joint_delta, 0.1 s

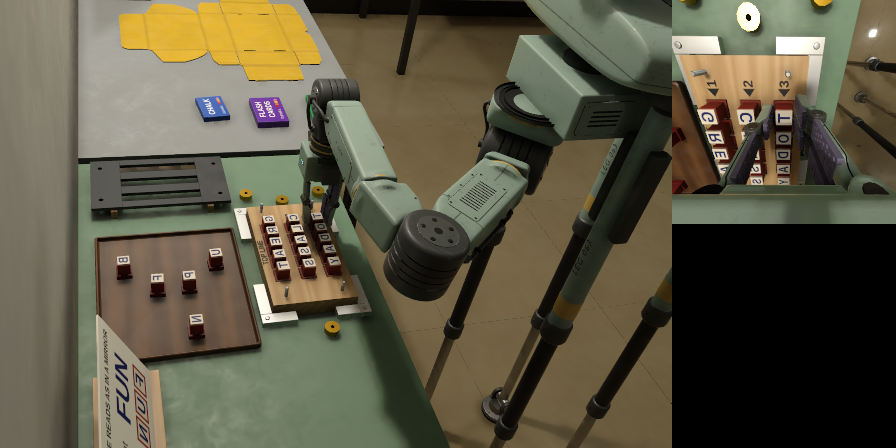R joints -47 93 82 138 82 93 -1, 523 -120 59, 1 0 -100, -100 1 -1, 27. Torso joints 618. Base. Camera 881 838 879, -30 -71 -63, -95 28 14

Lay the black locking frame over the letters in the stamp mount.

R500500500500500500500508 B500500500
